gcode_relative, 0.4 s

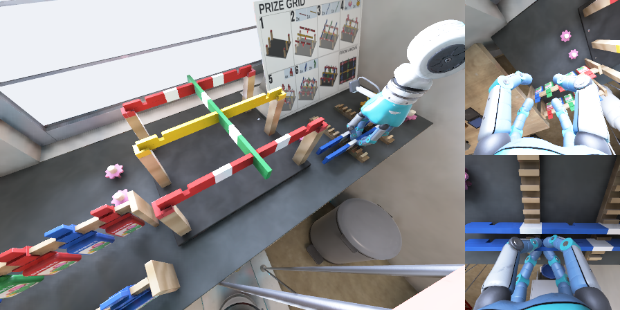R 309 -447 785, 0 0 -100, -55 -83 0, 8, tips 0 -11 122, 11 0 122, 0 11 123, -11 0 123. L 386 284 1016, 0 0 -100, 45 -89 -1, 49, tips 0 31 123, 31 0 123, 0 -31 123, -31 0 123. Base. Head -20 54. Camera 145 -25 1119, 55 -20 -81, -34 -94 0

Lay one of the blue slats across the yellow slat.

T1 G91 G1 X-0.6 Y0.6 Z53.4 A0.0 B0.0 C0.0 S0.0
T1 M100 (thumb) 0.0 -0.9 0.5
T2 G91 G1 X0.0 Y0.0 Z0.0 A0.0 B0.0 C0.0 S48.2
